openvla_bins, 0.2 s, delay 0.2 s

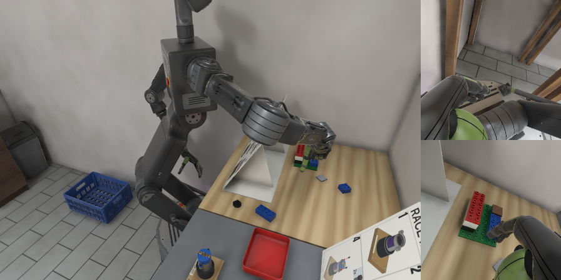R 379 86 973, -9 80 60, 58 -44 68, 86, tips 16 -5 125, 24 96 127, 6 97 125, -10 40 66, -21 39 60. L -118 194 1424, -12 94 -32, -99 -15 -8, 96, tips 15 12 123, 21 -106 124, 4 -106 125, -12 -107 122, -28 -104 102. Base. Camera 1464, -4 -85 -53

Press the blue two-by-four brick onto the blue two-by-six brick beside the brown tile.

111 132 93 142 127 144 136 128 136 128 128 121 128 128 123 128 128 128 128 128 128 128 128 128 128 128 128 128 255 128 128 128 128 128 128 128 128 128 128 128 128 128 128 128 128 128 128
